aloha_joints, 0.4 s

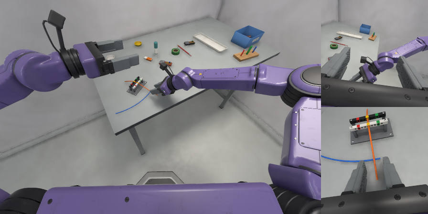R joints 108 31 59 100 95 22 -3, 571 20 41, 36 65 -67, 87 -49 0, 35. L joints 142 77 60 135 108 17 -2, 459 93 325, 55 -82 -13, -83 -56 5, 94. Torso joints 626. Base. Camera 122 -1 530, 56 -1 -83, -2 -100 0
[2.472, 1.350, 1.039, 2.357, 1.881, 0.290, -0.033, 1.00, 1.886, 0.542, 1.026, 1.738, 1.662, 0.380, -0.050, 0.37, 0.626, 0.000, 0.000, 0.000]

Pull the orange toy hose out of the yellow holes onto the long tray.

[2.471, 1.350, 1.039, 2.357, 1.883, 0.289, -0.035, 1.00, 1.841, 0.499, 1.012, 1.697, 1.635, 0.335, -0.016, 0.37, 0.626, 0.000, 0.000, 0.000]
